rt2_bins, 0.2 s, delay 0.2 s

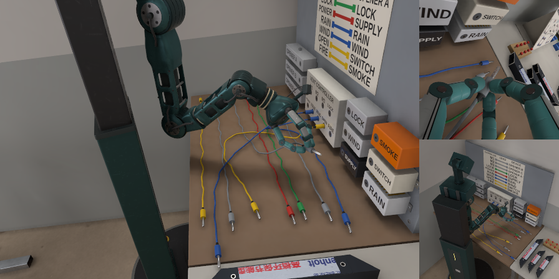R 353 -300 150, 19 -82 -54, -92 -35 20, 10, tips 0 -15 152, 8 4 150, -14 8 153. Base. Camera -55 -872 605, 21 83 -52, 94 -31 -11

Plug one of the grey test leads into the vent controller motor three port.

0 144 146 127 129 131 156 255 128 128 128 128 128 128 128 128 128 128 128 128
